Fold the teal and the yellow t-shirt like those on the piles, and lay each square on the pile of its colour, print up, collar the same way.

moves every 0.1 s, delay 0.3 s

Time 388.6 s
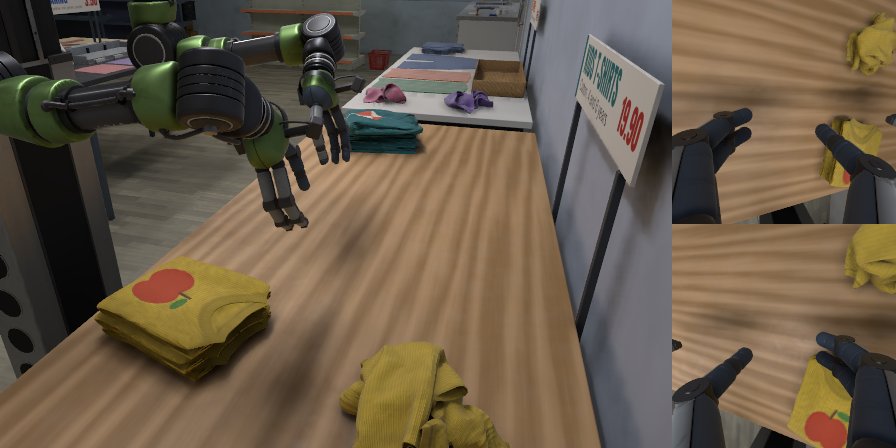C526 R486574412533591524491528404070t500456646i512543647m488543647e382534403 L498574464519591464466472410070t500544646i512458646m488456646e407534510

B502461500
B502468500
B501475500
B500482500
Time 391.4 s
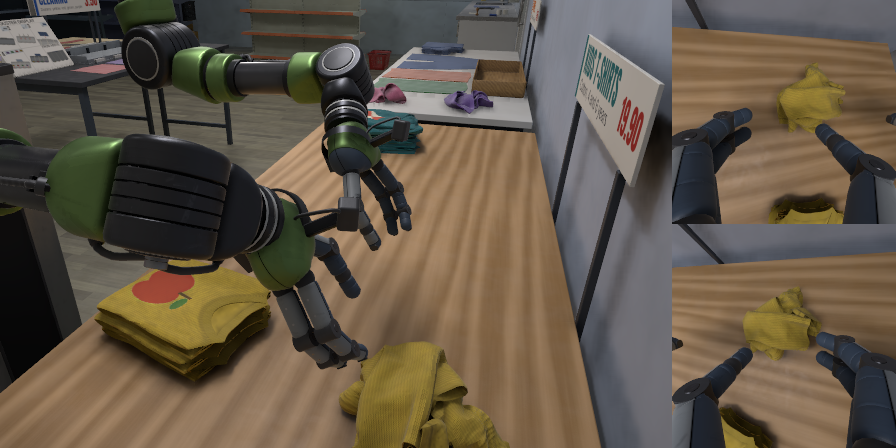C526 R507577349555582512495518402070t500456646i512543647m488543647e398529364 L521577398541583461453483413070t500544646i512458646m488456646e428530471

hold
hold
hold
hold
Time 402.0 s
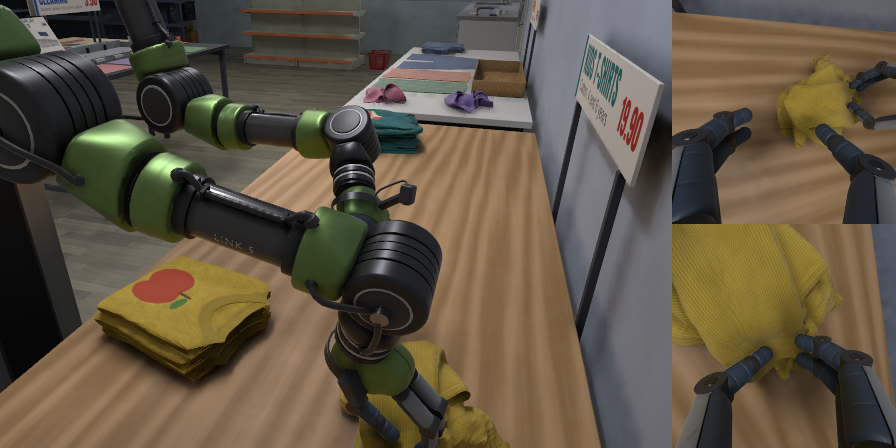C526 R522614348539592500580466450029t500477645i512522646m488522646e436526360 L523597395543581460452483414070t500544646i512458646m488456646e429549470

Rt500497500
hold
hold
R498501501
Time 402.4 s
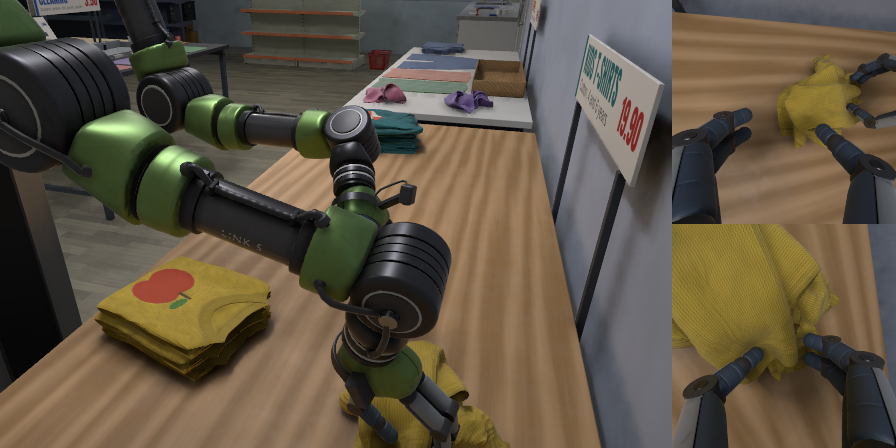C526 R524613347539592500580466450045t500468645i512530646m488529646e439524359 L523597395543581460452483414070t500544646i512458646m488456646e429549470

R498503501t500502500i500498500m500499500
R498505501t500506499i500496500m500496500
R499505501t500509498i500494499m500494499
hold
Rt500503500
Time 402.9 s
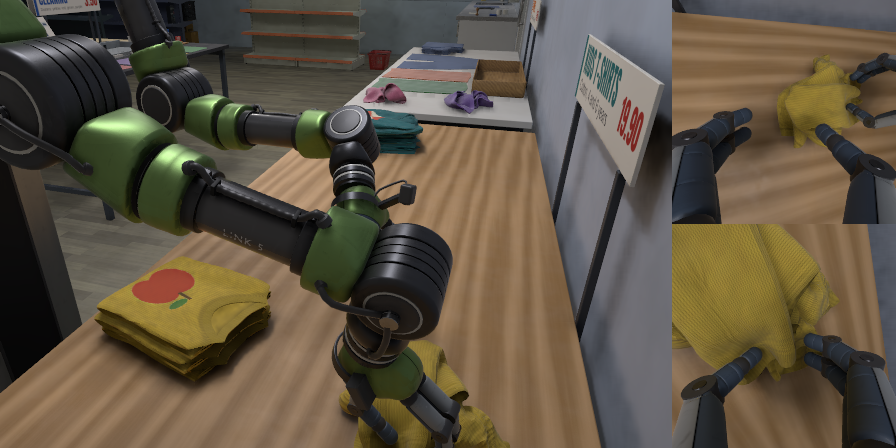C526 R524614347539592500580466450044t500468645i512529646m488529646e439523359 L523597395543581460452483414070t500544646i512458646m488456646e429549470

Ri500498500m500498500
Rt500499501i500499501m500499501
hold
hold
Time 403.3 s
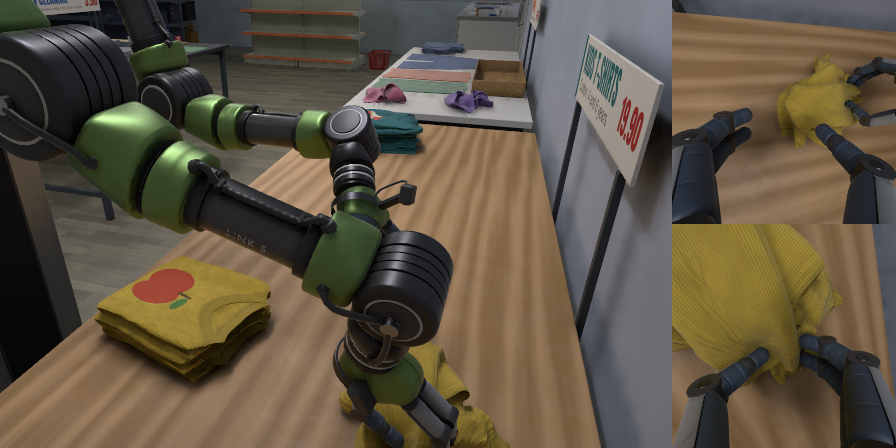C526 R524616347539592500580466450031t500475644i512524646m488523645e441521359 L523597395543581460452483414070t500544646i512458646m488456646e429549470

hold
hold
R497498500
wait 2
R497498501
hold
Rt500499501
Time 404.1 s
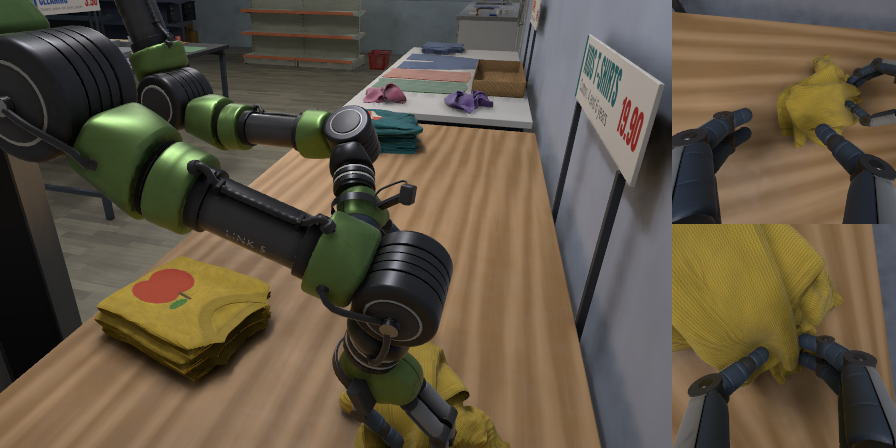C526 R524616347539592500580466450031t500475645i512523646m488523646e440522359 L523597395543581460452483414070t500544646i512458646m488456646e429549470

hold
Rt500507499i500494499m500494499
Rt500519493i500485495m500485495
R497498501t500530486i500476491m500476491
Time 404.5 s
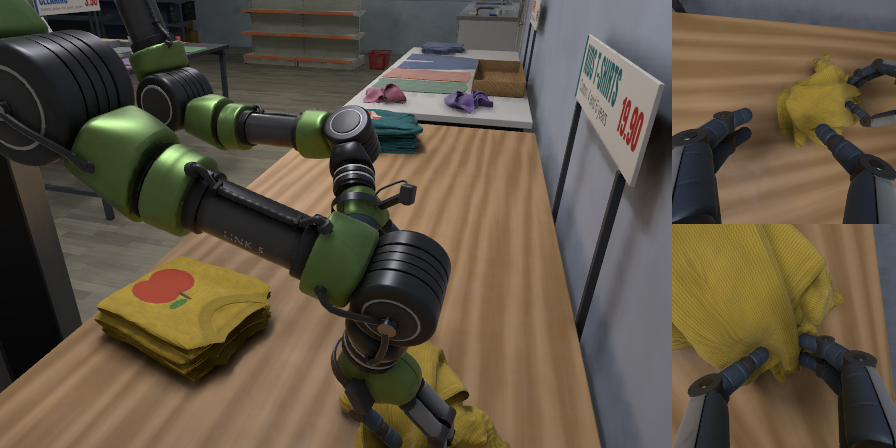C526 R524615347539592500580466450032t500474645i512523646m488523646e440523359 L523597395543581460452483414070t500544646i512458646m488456646e429549470

Rt500528485i500477490m500477490
R496498502t500518490i500483493m500483493
Rt500517492m500484494
R496498502i500484494
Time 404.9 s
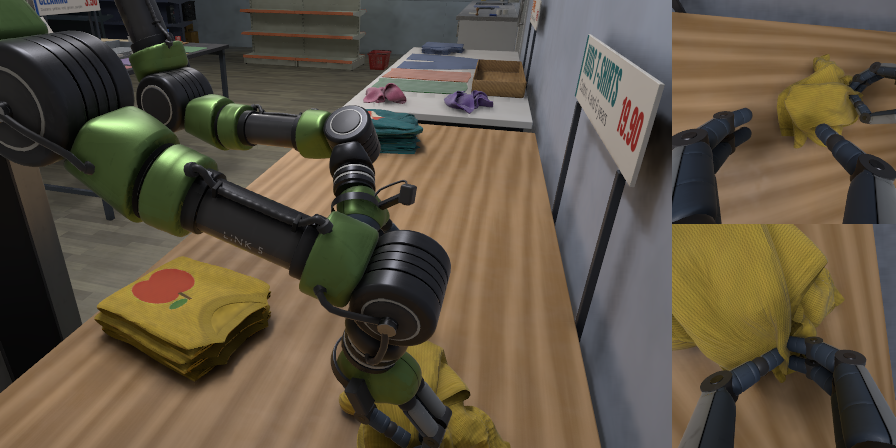C526 R524615347539592500580466450000t500494638i512508642m488508642e439523359 L523597395543581460452483414070t500544646i512458646m488456646e429549470

Rt500518491i500484493m500483493
R497498502t500519490i500483492m500482492
R497498502t500520489i500482492
R497498502i500482491m500481491
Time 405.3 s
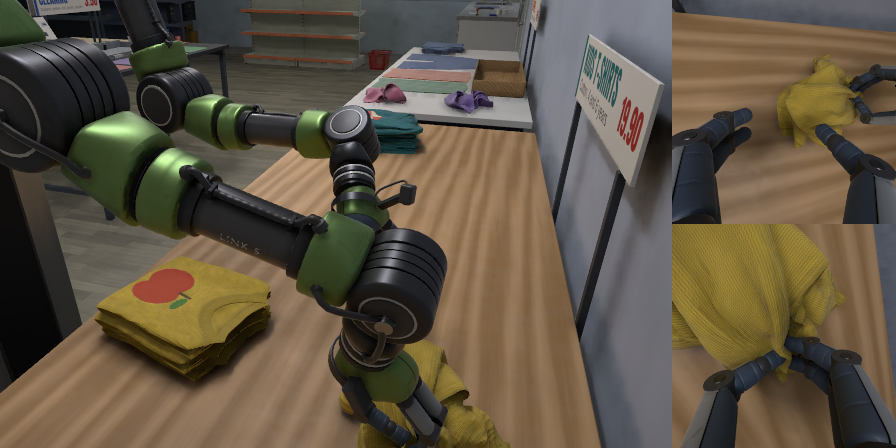C526 R523615347539592500580466450000t500494640i512507643m488508643e438525359 L523597395543581460452483414070t500544646i512458646m488456646e429549470

R497497502t500520488i500481491
hold
Rm500480490
hold
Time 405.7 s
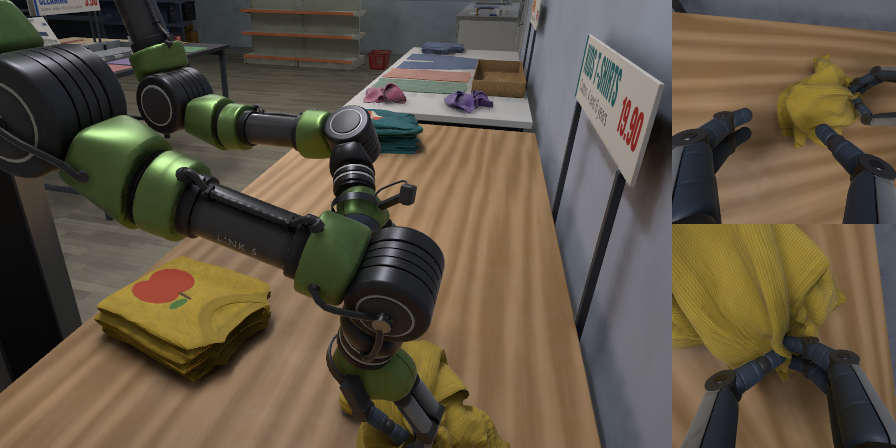C526 R523615347539592500580466450000t500494640i512507644m488508644e437526360 L523597395543581460452483414070t500544646i512458646m488456646e429549470

Rt500521487i500481490
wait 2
R498495502501501499500
R496489505502502497500
R494481508504504496500
R493475511505506494500
